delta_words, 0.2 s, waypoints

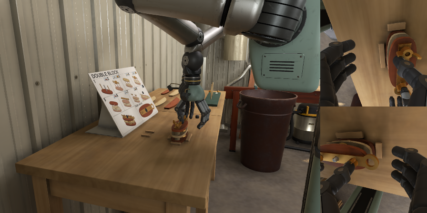R 109 284 988, -12 94 -33, 29 35 89, 62, tips 0 -41 145, 23 37 147, 0 38 147, -23 38 147. L 121 272 841, 2 100 0, -87 1 49, 62, tips 0 42 145, 23 -38 146, 0 -38 146, -23 -37 146. Base. Camera 361, 0 24 97, 100 0 0

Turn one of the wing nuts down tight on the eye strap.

R right 2 down 8 away 1 tipaway 2 tipright 1 close 16t500510499i500500500m500500500r500501500 L left 16 near 21 tipaway 0 close 3t500497500i500500500m500500500r500499500 B501500500
